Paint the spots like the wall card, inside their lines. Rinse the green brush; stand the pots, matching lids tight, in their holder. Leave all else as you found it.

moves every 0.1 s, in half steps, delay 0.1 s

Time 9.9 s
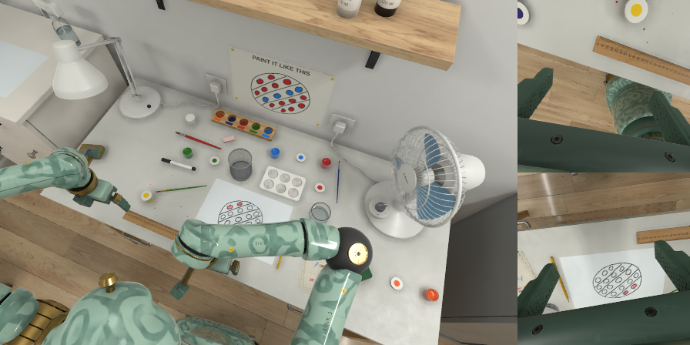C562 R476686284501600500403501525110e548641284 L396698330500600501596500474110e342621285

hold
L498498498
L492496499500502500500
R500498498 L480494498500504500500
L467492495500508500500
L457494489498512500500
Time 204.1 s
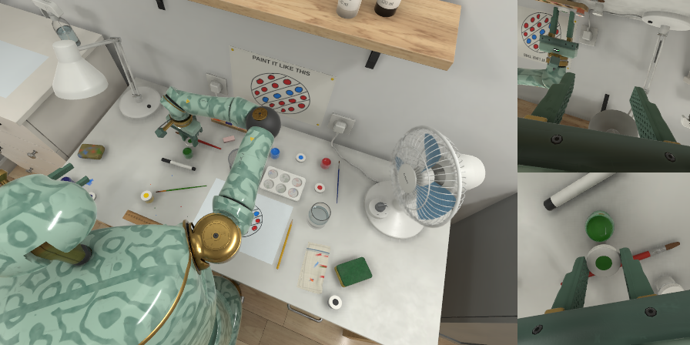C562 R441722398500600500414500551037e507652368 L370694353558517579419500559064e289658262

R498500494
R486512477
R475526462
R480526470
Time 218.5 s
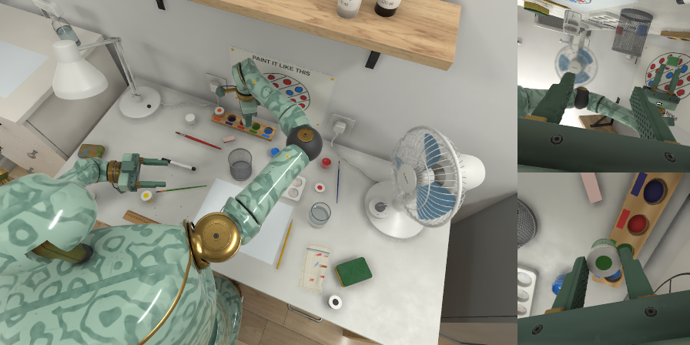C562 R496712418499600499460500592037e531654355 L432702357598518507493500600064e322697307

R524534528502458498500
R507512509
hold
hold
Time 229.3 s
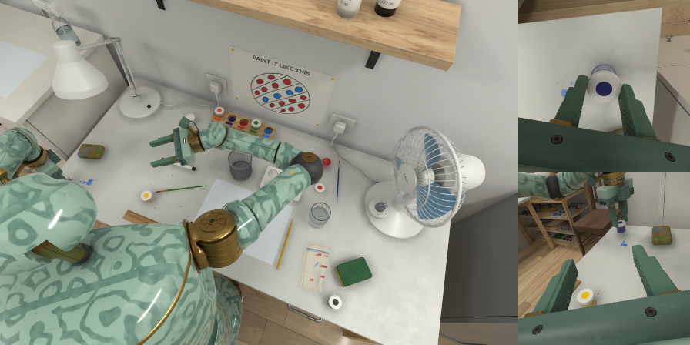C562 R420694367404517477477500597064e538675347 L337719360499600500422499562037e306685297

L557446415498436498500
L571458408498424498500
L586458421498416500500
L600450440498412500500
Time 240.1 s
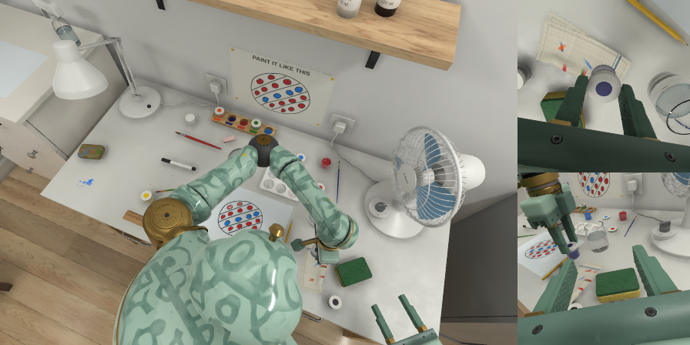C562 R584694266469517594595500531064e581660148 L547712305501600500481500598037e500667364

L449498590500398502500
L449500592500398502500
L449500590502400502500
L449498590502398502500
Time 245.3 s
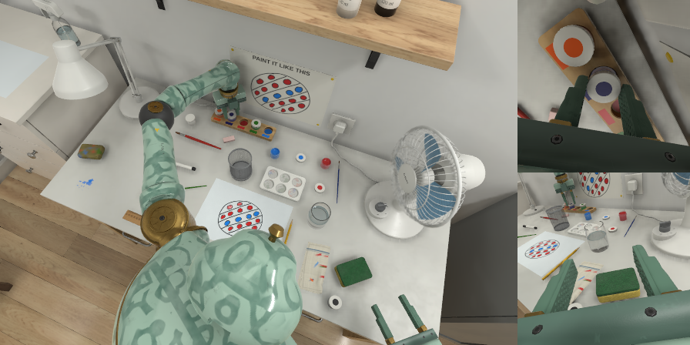C562 R584694266469517594595500531064e581660148 L478726434500600501592500539037e434659377

hold
hold
L502490496
L513454487498500500500
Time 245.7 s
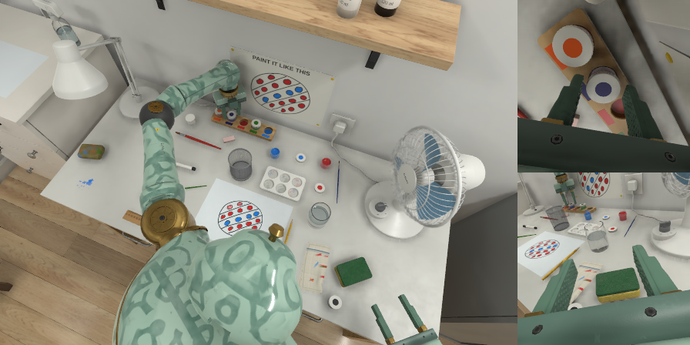C562 R584694266469517594595500531064e581660148 L478726434500600501592500539046e434659377

L528424472
L556442445
L580480423500498500506
L593500412498498500500
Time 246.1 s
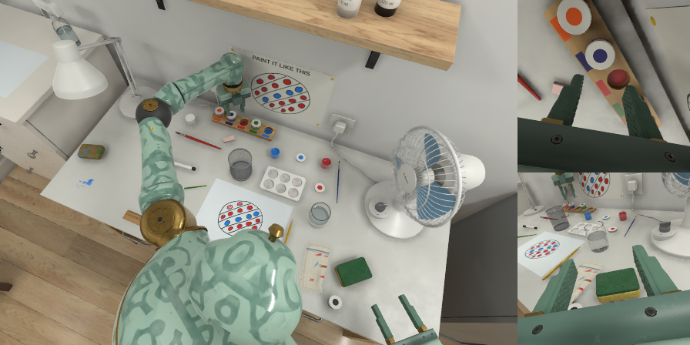C562 R584694266469517594595500531064e581660148 L485715428500600501592500539046e433656377

L595504410498498500500
L595504410e543490509
L595504412e557484510
L595502412
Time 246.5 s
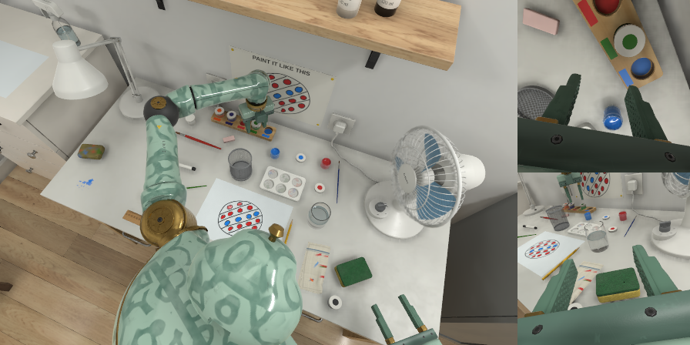C562 R584694266469517594595500531064e581660148 L508716406500600501592500540052e442654379

L595502412500498500500
L593504412
L593504412
L594502414498498498500
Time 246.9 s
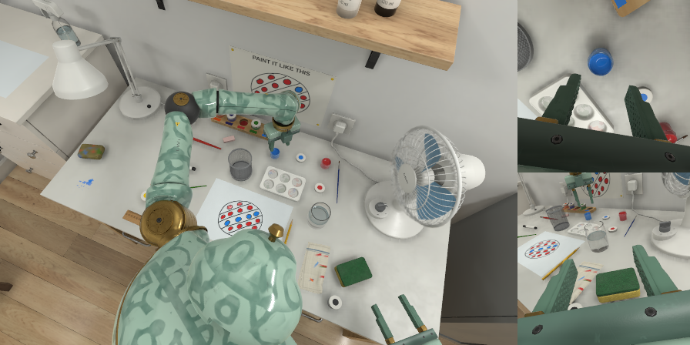C562 R584694266469517594595500531064e581660148 L528717387499600501591500541052e459652379

L596502414
L596504414
L592506414
L578522426502498500500
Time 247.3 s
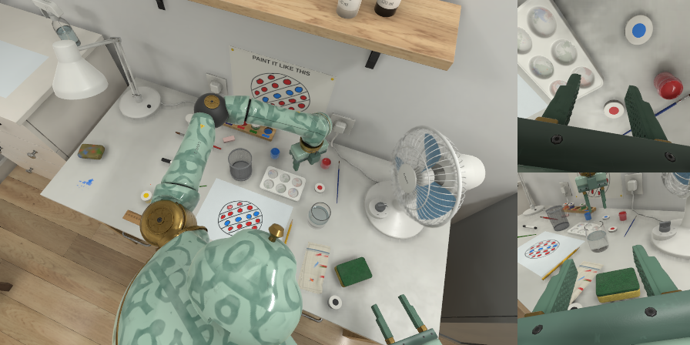C562 R584694266469517594595500531064e581660148 L549718369500600500591501542052e480651375

L562538443
L536530469500500498500
L511510491
hold
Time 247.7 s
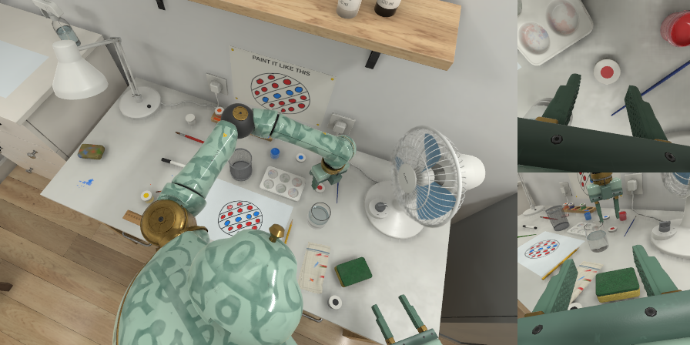C562 R584694266469517594595500531064e581660148 L560724358499600500590501543052e490653371

hold
hold
hold
hold
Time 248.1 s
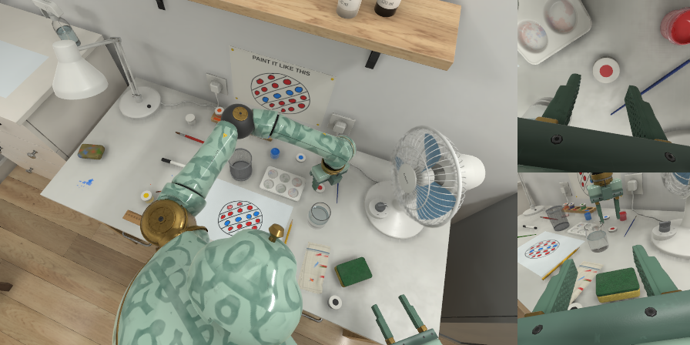C562 R584694266469517594595500531064e581660148 L560724358500600500591500542052e490654371

hold
hold
L498518504
L499538508
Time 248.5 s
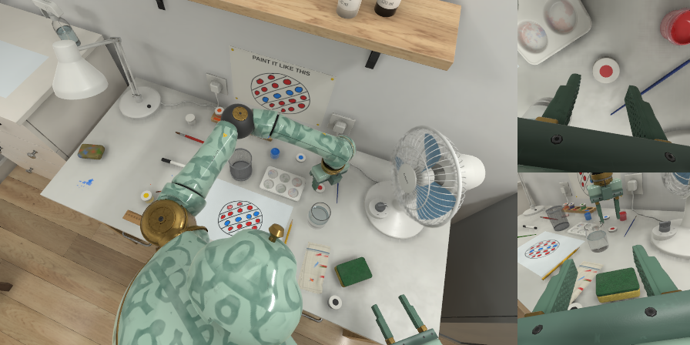C562 R584694266469517594595500531064e581660148 L560724358500600500591500542052e490655371

L500546506
L500540502
L500526500
L500514500500500500492
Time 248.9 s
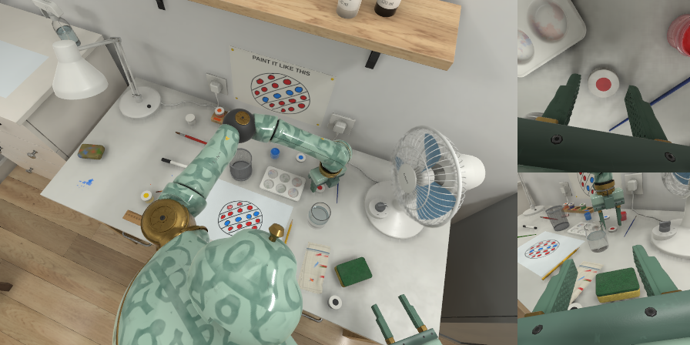C562 R584694266469517594595500531064e581660148 L560733359500600500591500542052e491660370

hold
hold
hold
L498498500500500500460
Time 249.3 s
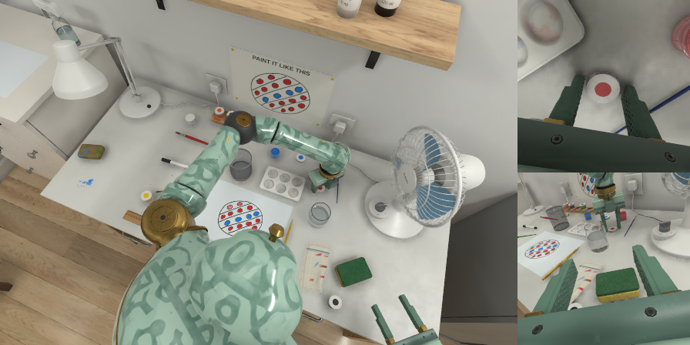C562 R584694266469517594595500531064e581660148 L560735359500600500591500543044e491660370

L498498500500500500460
L498498500500500500490
L500500498500500500490
L500492502500500500490
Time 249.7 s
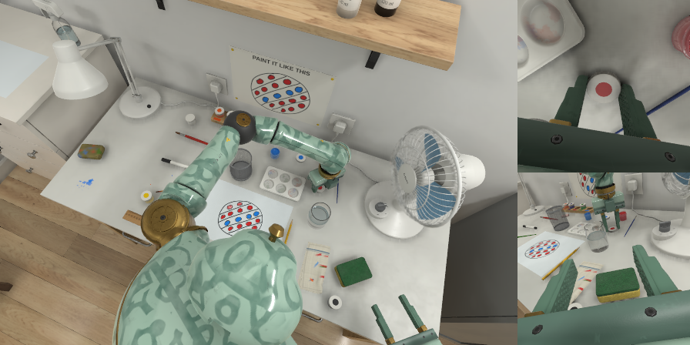C562 R584694266469517594595500531064e581660148 L560734359500600500590500543037e491660370

L501456514500496500500
L501422534502488498500
L504436570502476500500
L506472604500468500500
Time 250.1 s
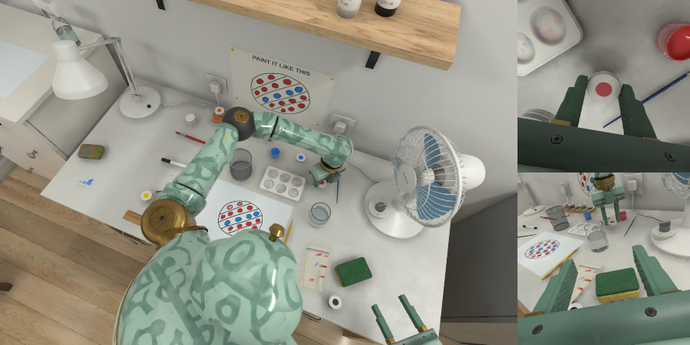C562 R584694266469517594595500531064e581660148 L561726363500600500589500546037e489655371

L508494620500464500500
L505496614502464500500
L502496570502476500500
hold
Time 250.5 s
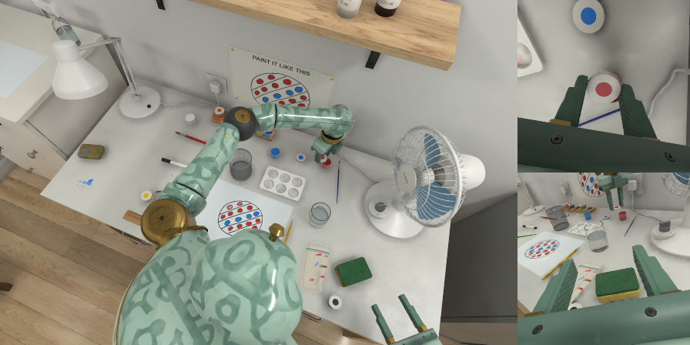C562 R584694266469517594595500531064e581660148 L562722386500600499574501567037e492656370

L500498502
hold
L504500496
L520510474
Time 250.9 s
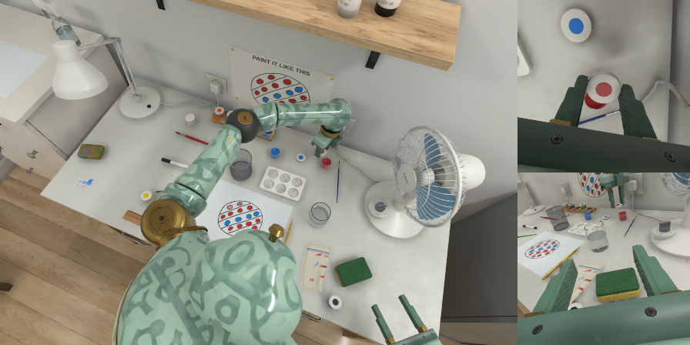C562 R584694266469517594595500531064e581660148 L562722389500600500572500570037e493657369

L535518455
L527518466
L509514487
L500514500
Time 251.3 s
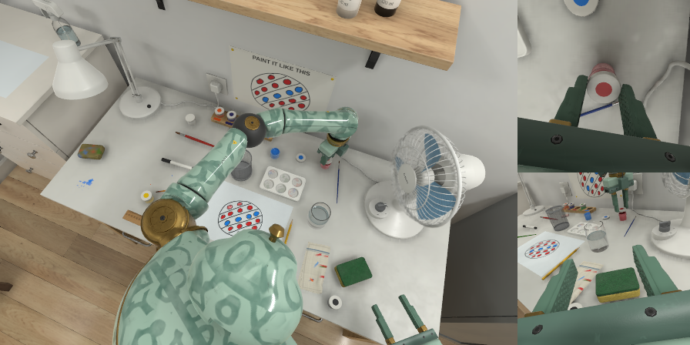C562 R584694266469517594595500531064e581660148 L567726383499600500572501570037e498659366

L498512500
hold
hold
hold
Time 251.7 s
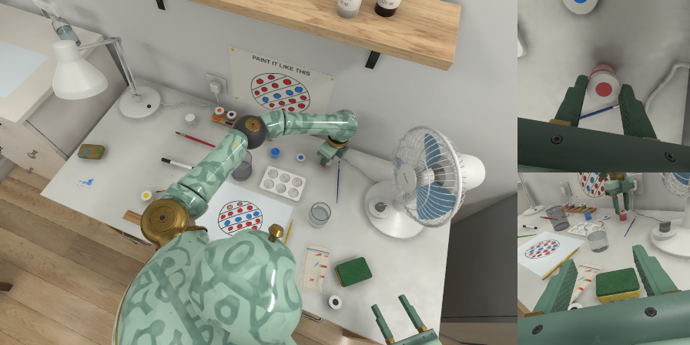C562 R584694266469517594595500531064e581660148 L567727383500600500572500570037e498659366

L500506500500546500500
L500508500500594500500e498510500
L498508502500612500500
L498510502500612500500
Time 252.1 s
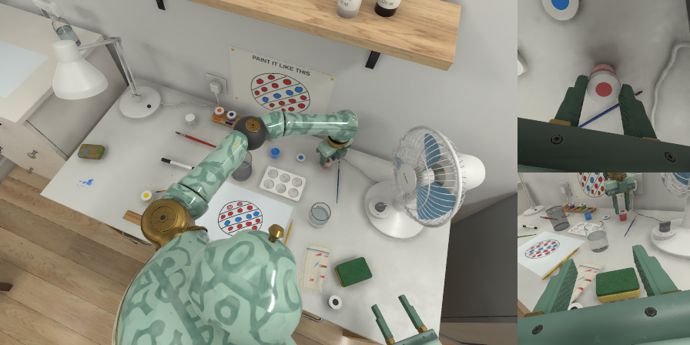C562 R584694266469517594595500531064e581660148 L568727382500600500594500533037e498661366

L500506502500612500500
L500504500500612500500
L500504500500612500500
L498504500500612500500
